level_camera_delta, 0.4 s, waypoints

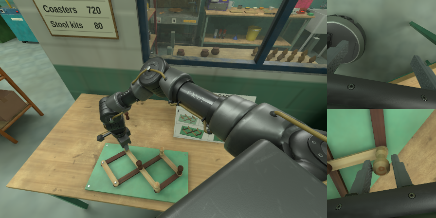R -206 675 375, 0 100 0, -63 0 78, 34. L -530 602 -77, 0 100 0, -63 0 78, 110. Base. Camera 766, 0 72 69, 100 0 0

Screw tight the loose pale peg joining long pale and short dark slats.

R500499500500485500466 L500500500 B500500500
